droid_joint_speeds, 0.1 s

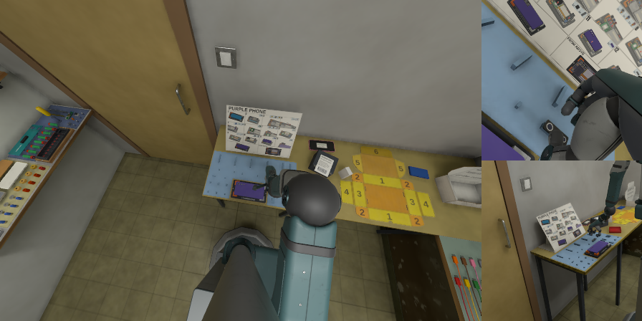R joints -92 60 109 -26 0, 23 531 53, 0 0 -100, -4 100 0, 14, tips 17 27 107, 17 67 108, 6 43 75. Torso joints 802. Base. Head 100 66. Camera -71 232 908, -7 40 -91, 98 18 0

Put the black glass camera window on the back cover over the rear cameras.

[0.15, 0.26, -0.41, 0.13, -0.04, 0.86, 0.000, 0.000, 0.000, 0.000, 0.000, 0.000, 0.000, 0.000, 0.000, 0.001, 0.000, 0.000, 0.00, 0.00, 0.00]
